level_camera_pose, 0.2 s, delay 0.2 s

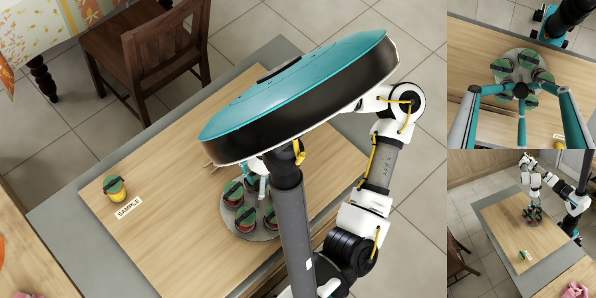R 98 1291 591, 0 100 0, -88 0 -47, 30, tips 0 -22 198, 18 10 199, -19 12 199. Base. Camera 1461, 0 88 48, 100 0 0
R525823398500600500412500453030t500500500i500500500m500500500 B500500500

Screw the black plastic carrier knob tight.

R524823398500600500414500448017t500499500i500500501m500500501
